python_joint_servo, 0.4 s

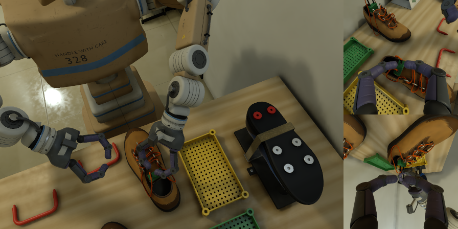R joints 122 27 -90 84 -56 16 14, 550 -63 197, 40 60 -69, -83 55 0, 12, tips 0 -15 130, 0 14 131. L joints 132 10 -135 72 -9 29 -146, 604 23 150, 38 -62 -69, -85 -52 0, 13, tips 0 15 130, 0 -14 131. Torso joints 300. Base. Camera 802 30 794, -45 15 -88, 42 91 -5
right.servo_j([2.131, 0.477, -1.573, 1.474, -0.975, 0.279, 0.249])
right.gripper.move(0.012)
right.move_thumb(0.000, -0.015, 0.130)
right.move_index(0.000, 0.014, 0.131)
left.servo_j([2.296, 0.179, -2.351, 1.251, -0.159, 0.509, -2.542])
left.gripper.move(0.013)
left.move_thumb(0.000, 0.015, 0.130)
left.move_index(0.000, -0.014, 0.131)
torso.move(0.300)
base.move(0.000, 0.000, 0.000)

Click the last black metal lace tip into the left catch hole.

right.servo_j([2.130, 0.478, -1.573, 1.474, -0.974, 0.278, 0.249])
right.move_index(0.000, 0.015, 0.131)
left.servo_j([2.313, 0.137, -2.364, 1.185, -0.198, 0.600, -2.528])
